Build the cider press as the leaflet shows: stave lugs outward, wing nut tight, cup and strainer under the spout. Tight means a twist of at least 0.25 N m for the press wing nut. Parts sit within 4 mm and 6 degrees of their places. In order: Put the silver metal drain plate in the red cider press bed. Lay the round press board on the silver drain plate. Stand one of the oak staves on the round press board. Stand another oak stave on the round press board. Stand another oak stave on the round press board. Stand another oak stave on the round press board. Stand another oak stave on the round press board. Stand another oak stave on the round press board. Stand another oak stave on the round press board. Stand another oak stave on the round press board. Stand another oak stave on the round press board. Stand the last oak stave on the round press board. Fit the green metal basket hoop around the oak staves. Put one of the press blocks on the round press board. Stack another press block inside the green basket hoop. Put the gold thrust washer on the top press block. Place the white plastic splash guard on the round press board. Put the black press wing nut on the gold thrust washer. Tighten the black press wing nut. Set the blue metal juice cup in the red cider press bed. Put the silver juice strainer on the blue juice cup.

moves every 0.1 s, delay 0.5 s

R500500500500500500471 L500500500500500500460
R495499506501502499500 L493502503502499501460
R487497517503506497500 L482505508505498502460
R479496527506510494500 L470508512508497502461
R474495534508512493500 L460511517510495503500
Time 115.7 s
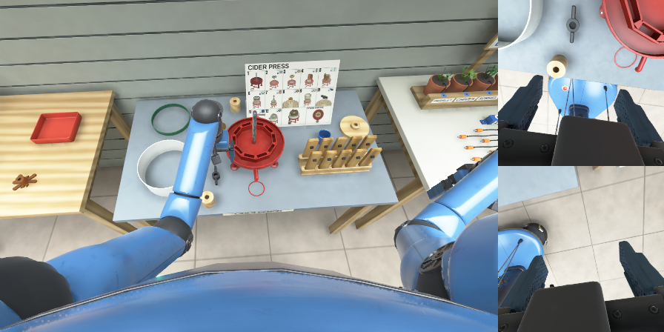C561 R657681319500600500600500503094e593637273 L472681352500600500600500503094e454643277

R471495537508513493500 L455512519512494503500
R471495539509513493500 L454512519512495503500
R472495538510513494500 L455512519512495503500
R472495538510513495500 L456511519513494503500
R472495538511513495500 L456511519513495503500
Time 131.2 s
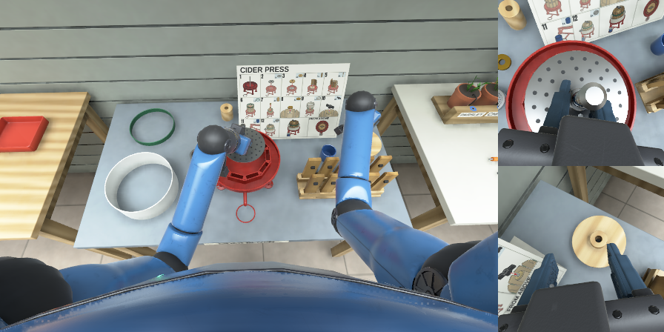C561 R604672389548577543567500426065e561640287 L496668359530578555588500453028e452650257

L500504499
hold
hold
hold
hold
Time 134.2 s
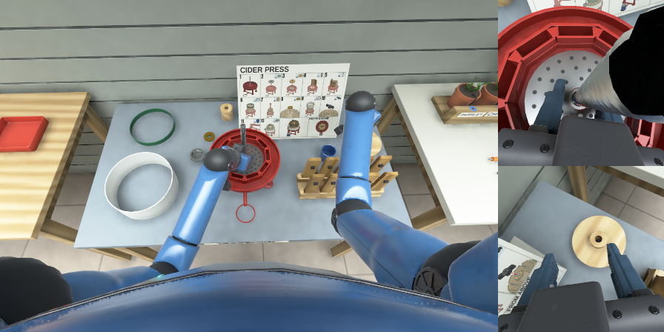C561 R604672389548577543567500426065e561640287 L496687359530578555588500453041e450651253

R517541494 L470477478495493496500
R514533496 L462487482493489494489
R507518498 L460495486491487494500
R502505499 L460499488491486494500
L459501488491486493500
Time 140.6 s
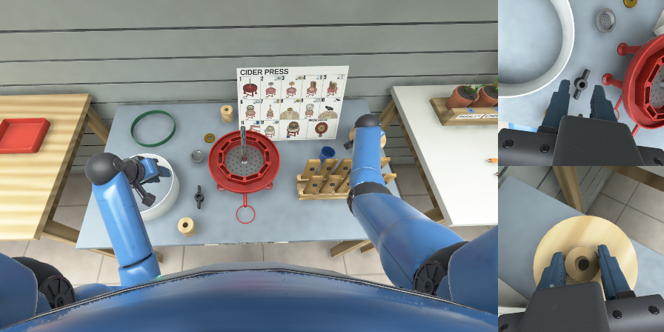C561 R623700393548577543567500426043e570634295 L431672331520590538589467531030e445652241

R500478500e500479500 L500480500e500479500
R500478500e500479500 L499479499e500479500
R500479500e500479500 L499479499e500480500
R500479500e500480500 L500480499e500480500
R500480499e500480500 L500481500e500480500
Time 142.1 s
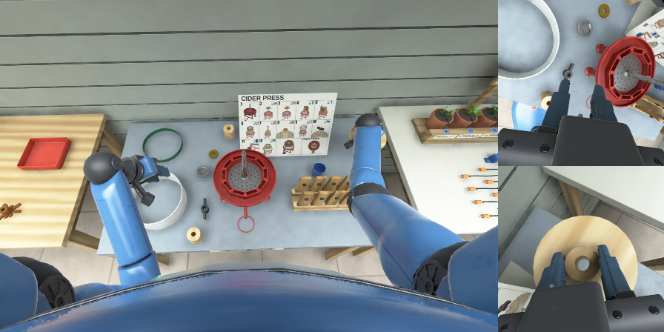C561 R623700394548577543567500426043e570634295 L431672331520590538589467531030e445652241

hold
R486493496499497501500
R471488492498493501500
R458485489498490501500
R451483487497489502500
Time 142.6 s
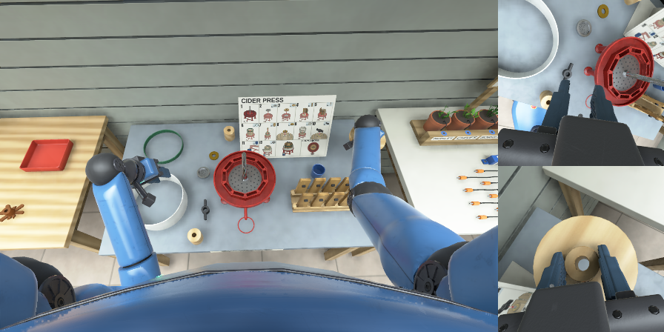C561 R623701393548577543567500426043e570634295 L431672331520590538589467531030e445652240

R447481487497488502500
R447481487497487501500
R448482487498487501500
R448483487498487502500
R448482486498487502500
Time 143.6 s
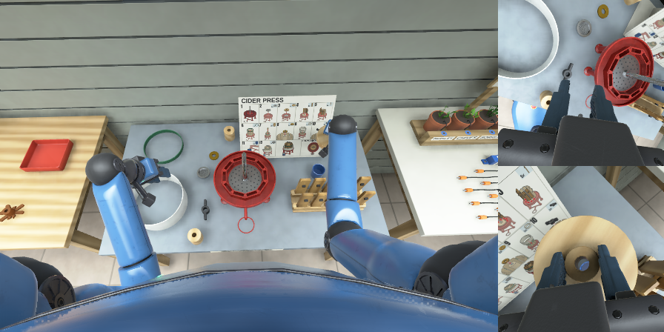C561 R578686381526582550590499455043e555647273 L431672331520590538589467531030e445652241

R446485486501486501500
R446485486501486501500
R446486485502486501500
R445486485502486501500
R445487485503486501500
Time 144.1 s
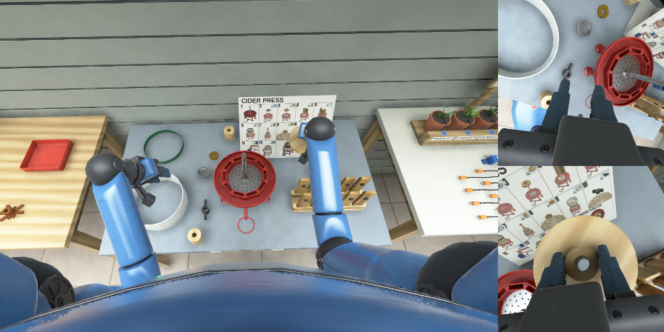C561 R552678375513583554597500477043e551649266 L431672332520590538589467531030e445652241

R445488485504485500500
R445491485504485500500
R447493485504486501500
R459503488504489501500
R473512492503492500500
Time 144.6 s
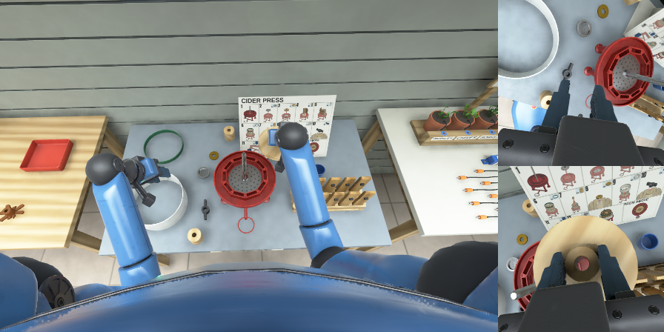C561 R519670366495581559600501506043e547650261 L431672332520590538589467531030e445652241

R487510496501496500500
hold
hold
hold
R500506500
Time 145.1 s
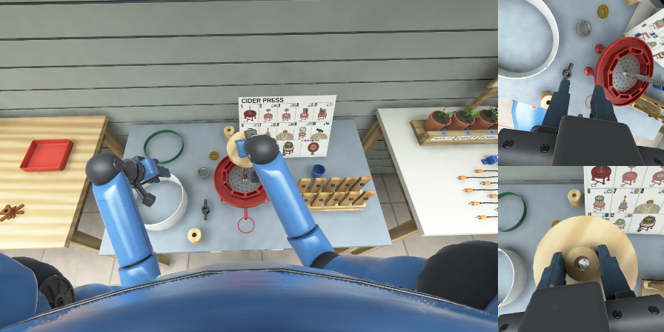C561 R495670359482577562596500528043e545650258 L431672332520590538589467531030e445652241

R500515500
R501526500
R501534500
R501540500
R500543500 L500500500
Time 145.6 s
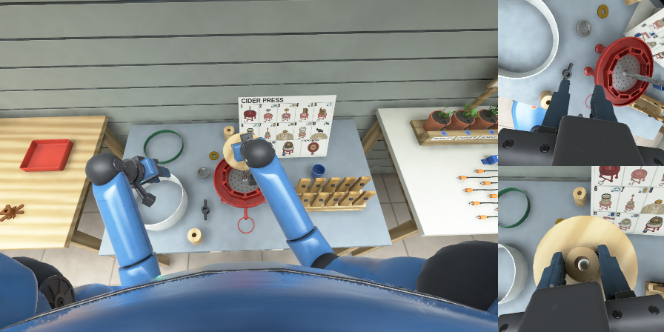C561 R494672359481577561596500529043e545650257 L431672332520590538589467531030e445652241

R500544500
R500543500
R500543500
R500542500
R501535500
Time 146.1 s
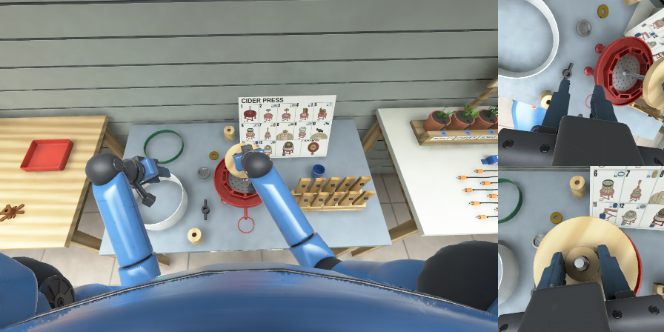C561 R494691360481577562596500529043e546651255 L431672332520590538589467531030e445652241

R501526500
R500514500
R500504500
hold
hold
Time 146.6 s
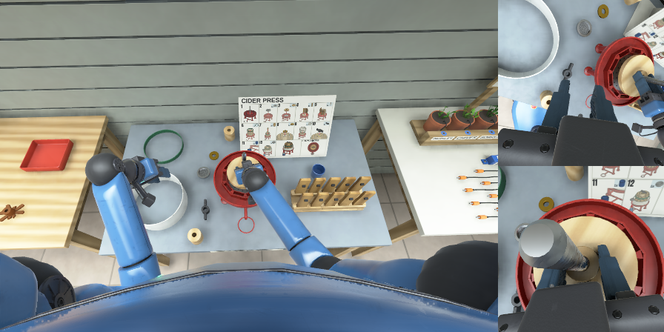C561 R494714359481576562596500529043e545650257 L431672332520590538589467531030e445652241

R500499500501500500512
hold
R500499500500500500500
hold
hold
hold
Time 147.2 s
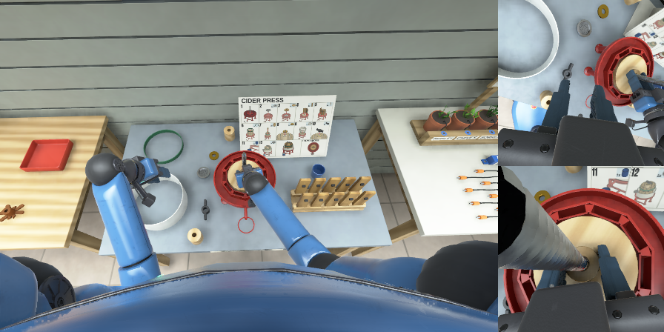C561 R494718359481577561596500529043e545650257 L431672331520590538589467531030e445652241

hold
hold
R500501499
hold
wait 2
R503489491
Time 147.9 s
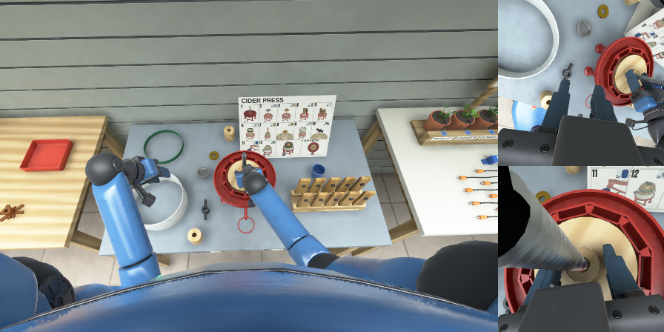C561 R494718359481576562596500529055e545650257 L431672331520590538589467531030e445652241

R507477481
R513470473499497498500
R518469471498495495479
R523480479496491491500
R526495488495488489500
R526503493494486488500
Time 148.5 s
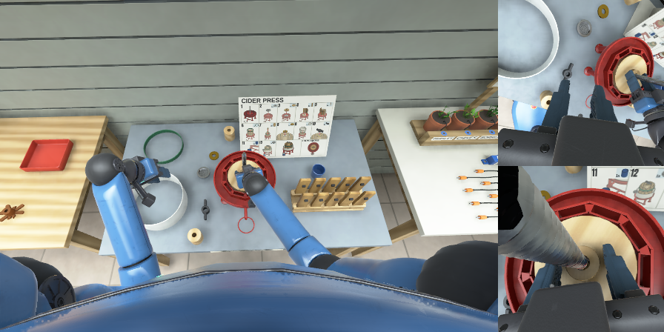C561 R495715356481576562596500529055e548651252 L431672331520590538589467531030e445652240

R526504495494486488500
R526503495494486489500
R526504493493485489500
R526503493493485490500
R526503494494485491500
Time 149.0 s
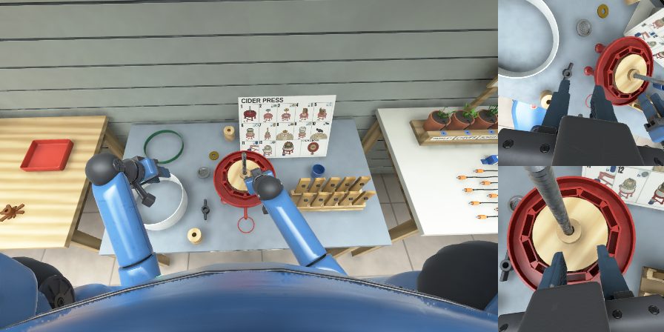C561 R505705346483581555591491541034e553652244 L431672332520590538589467531030e445652241

R526503494493485491500
R526503494493484491500
R526503494493484491500
R526503494493484492500
R526503494493484493500
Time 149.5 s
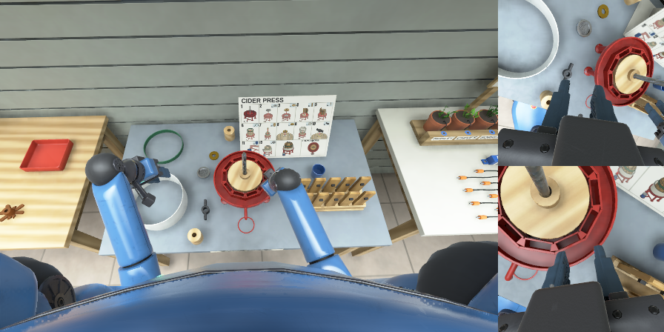C561 R521707342487591539570480569034e553652243 L431672332520590538589467531030e445652241

R526503493492484494500
R526503493492484494500
R526503494492483494500
R526502494492483495500
R525502494492484496500
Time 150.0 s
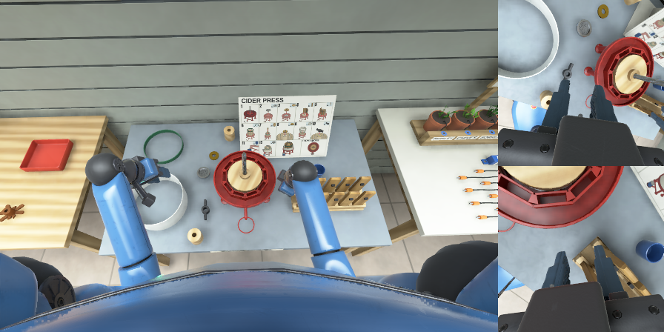C561 R535709339492597524542482589034e553652246 L431672331520590538589467531030e445652241

R522502494493486496500
R518501496494488497500
R511501497
R504500499499498499500
hold
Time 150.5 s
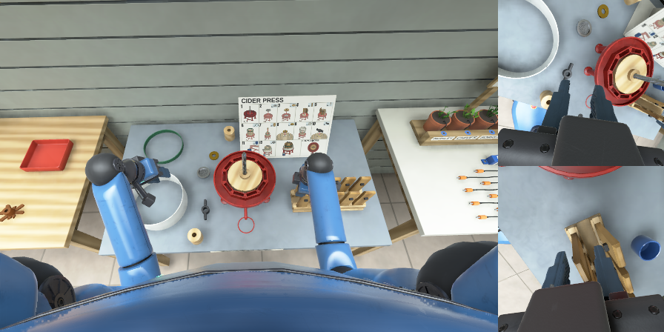C561 R550711335497600507511493599034e553651252 L431672331520590538589467531030e445652241

hold
R499500500
hold
hold
R499500500
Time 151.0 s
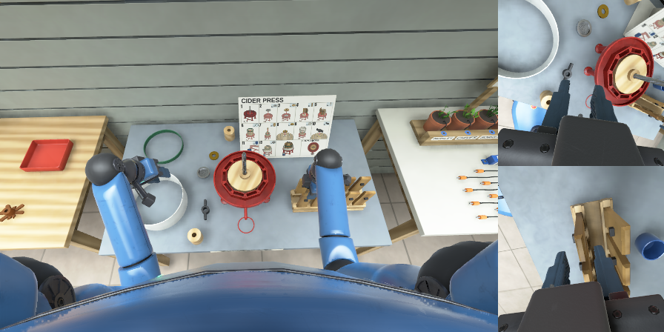C561 R556711334500600500496500600034e553651254 L431672331520590538589467531030e445652241

hold
hold
hold
R500509500
R500519500
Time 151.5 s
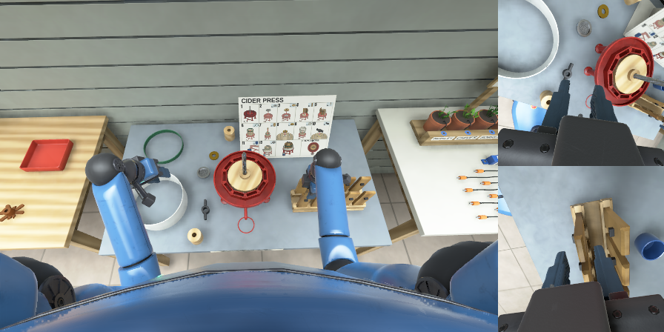C561 R556711334500600500497500600034e553651254 L431672331520590538589467531030e445652241

R500523500
R500520500
R500512500
hold
hold
R499499499500500500466
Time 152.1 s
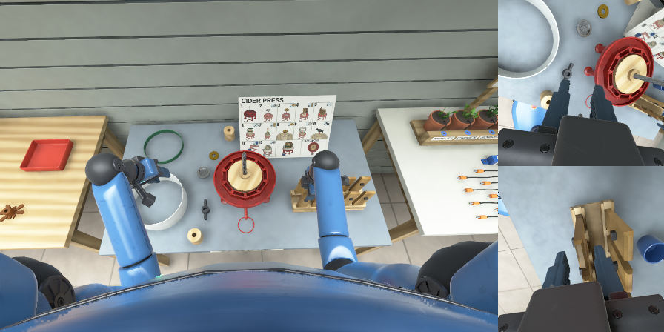C561 R556717334500600500497500600034e553651255 L431672331520590538589467531030e445652241

hold
R500500500
hold
hold
hold
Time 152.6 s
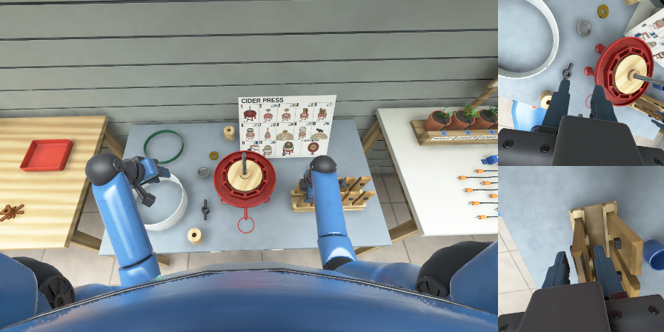C561 R556721334500600500497500600034e553651255 L431672331520590538589467531030e445652241

hold
hold
hold
hold
R501499500
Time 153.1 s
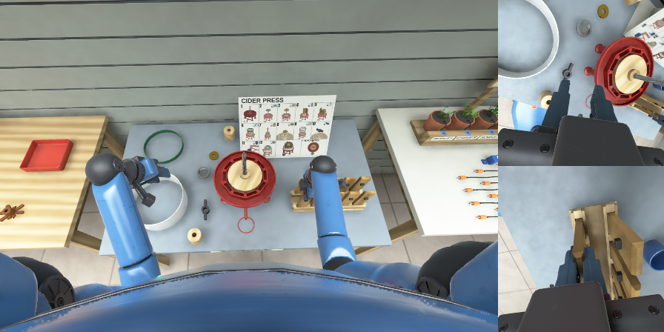C561 R555721334500600500497500600011e553651255 L431672331520590538589467531030e445652241

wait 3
R500485500
R499470500
R494462503500504500500
R489461507500510500500
R484468511501515501500
R479478513501517501500
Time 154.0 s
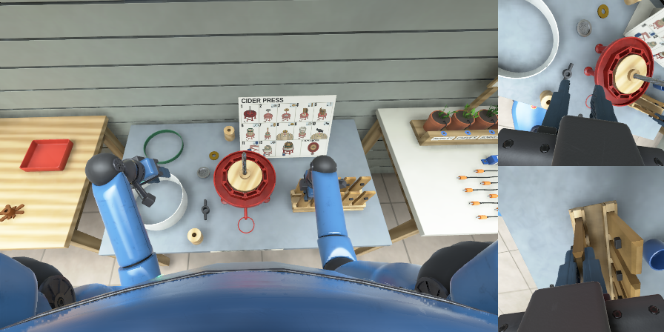C561 R556719334500600500497500600011e553651255 L431672331520590538589467531030e445652241

R478483514500518501500
R478482515501519501500
R478482515501519501500
R478482515501519501500
R478483514501519501500
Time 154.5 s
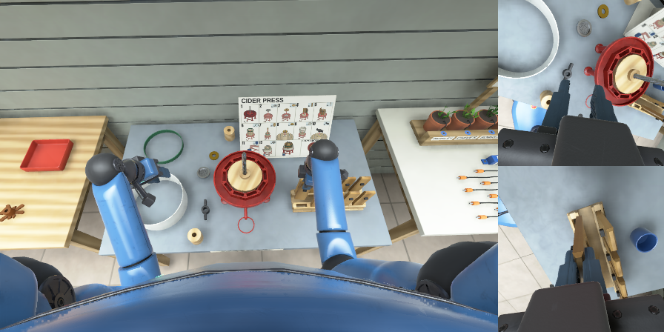C561 R549701338500600501517499599011e552651258 L431672332520590538589467531030e445652241

R477483514501519501500
R477484515500519501500
R477485515500519501500
R476486514501519501500
R475486514501519501500
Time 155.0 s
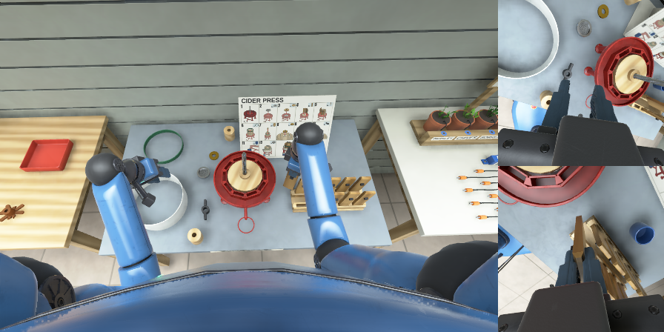C561 R537692346499600503551498586011e549649267 L431672331520590538589467531030e445652241

R474487515500519501500
R473489515500519501500
R472491515500519501500
R471493515499519501500
R469495516499519501500
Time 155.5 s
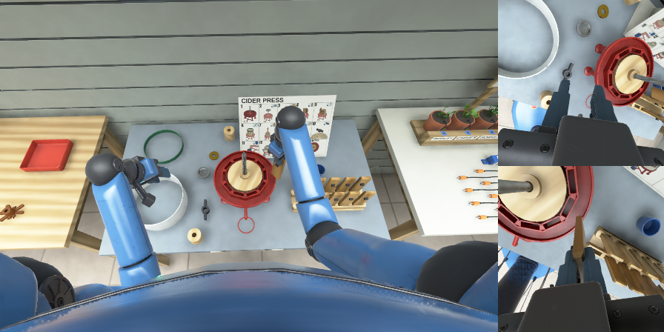C561 R523684354499600505578498562011e544645277 L431672331520590538589467531030e445652241

R467497516499518501500
R467499514499518501500
R469501512499519500500
R471502510499519500500
R474502508500519501500
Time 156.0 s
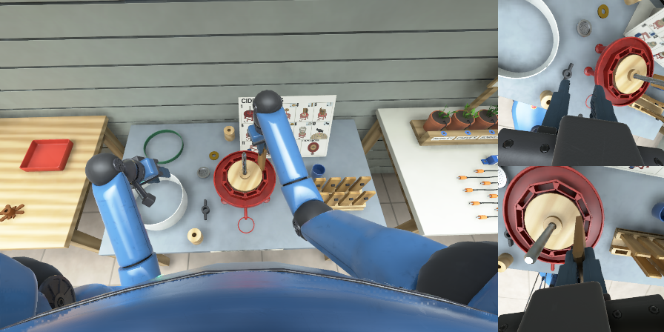C561 R508680363500600503595499530011e536638288 L431672331520590538589467531030e445652241

R477502506500519501500
R479502503499519500500
R481502501499519500500
R483503500500519500500
R485503498500519500500
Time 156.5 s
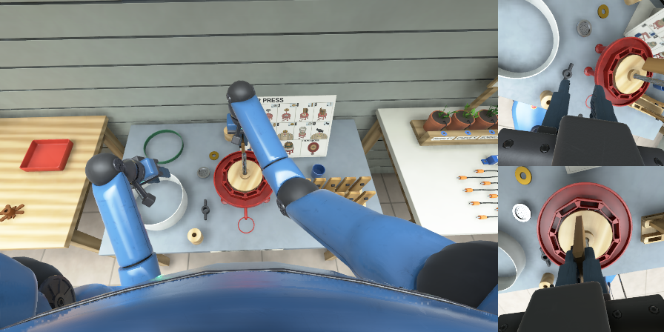C561 R491680369500600501600500494011e526629297 L431672331520590538589467531030e445652241

R487504496500518500500
R491509497500515501500
R494514497500511501500
R497510498
hold
